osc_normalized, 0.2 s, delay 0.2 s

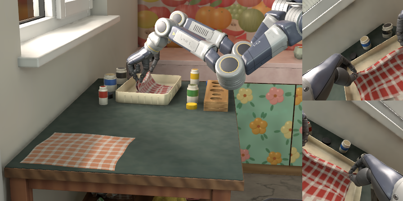R 636 -97 859, 1 13 -99, 100 -9 0, 0, tips 12 42 123, 19 52 124, 6 45 63, -10 43 56, -22 41 51. L 652 98 859, -1 -13 -99, -100 9 0, 0, tips 17 -40 123, 20 -52 124, 6 -45 63, -10 -43 56, -22 -42 51. Base. Camera 374 1922 1278, 12 -96 -26, -99 -13 0

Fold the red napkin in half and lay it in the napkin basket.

[-0.044, 0.010, 0.046, 0.000, 0.000, 0.000, 1.00, 0.000, 0.000, 0.000, 0.000, 0.000, 0.000, 0.000, 0.000, 0.000, 0.000, 0.000, 0.000, 0.000, 0.000, 0.000, -0.042, 0.011, 0.044, 0.000, 0.000, 0.000, 1.00, 0.000, 0.000, 0.000, 0.000, 0.000, 0.000, 0.000, 0.000, 0.000, 0.000, 0.000, 0.000, 0.000, 0.000, 0.000, 0.000, 0.000, 0.000]
